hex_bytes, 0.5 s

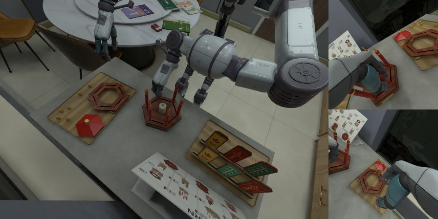R -223 491 627, 0 100 1, -33 1 -94, 58, tips 21 19 153, 34 97 154, 9 97 154. L 31 606 493, 1 100 0, 42 0 91, 10, tips 22 -39 154, 34 -70 155, 9 -69 154. Base. Camera 704, 8 85 53, 100 -9 0

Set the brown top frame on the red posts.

97A99FB087FD7EEC64843800800800800800800800800800802809587800800800A737FE8AE7FE7FF71E7FF80071980B800800800
